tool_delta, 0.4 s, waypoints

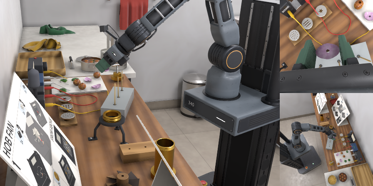R -126 397 1222, -67 72 19, 28 1 96, 47. Base. Camera 576, 1 38 92, 100 -3 0

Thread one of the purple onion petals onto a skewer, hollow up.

R439460453511498490497
